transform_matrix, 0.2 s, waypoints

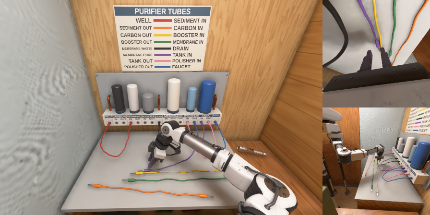R 726 53 63, -2 42 -91, -100 -9 -2, 24. Base. Head 0 28. Camera 261 0 618, 88 0 -47, 0 -100 0
matrix: 0.090 -0.996 -0.024 0.726 -0.903 -0.092 0.419 0.053 -0.419 -0.016 -0.908 0.063; gripper: 0.024
base: 0.000 0.000 0.000
head: -0.001 0.489

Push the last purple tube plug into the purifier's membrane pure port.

matrix: 0.106 -0.994 -0.031 0.725 -0.902 -0.109 0.419 0.057 -0.419 -0.016 -0.908 0.050
head: 0.001 0.490
